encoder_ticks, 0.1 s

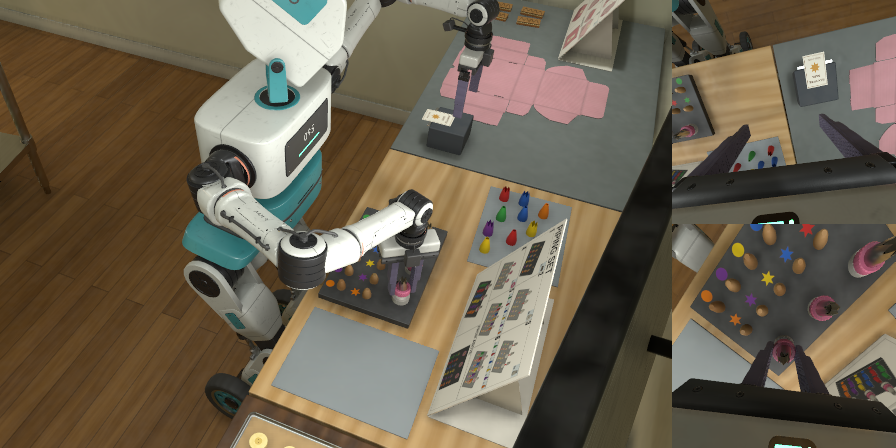R joints 100 27 -104 101 -83 79 -55, 443 -95 62, 0 -1 -100, 80 60 0, 39. L joints -11 116 20 97 116 -94 15, 390 459 233, 0 0 -100, 0 100 0, 128. Torso joints 295. Base. Camera 698 -1017 1223, -30 64 -71, 90 44 2
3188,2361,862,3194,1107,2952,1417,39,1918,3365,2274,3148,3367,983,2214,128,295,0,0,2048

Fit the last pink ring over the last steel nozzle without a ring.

3188,2359,862,3191,1107,2952,1415,0,1917,3365,2274,3148,3367,983,2214,128,295,0,0,2048
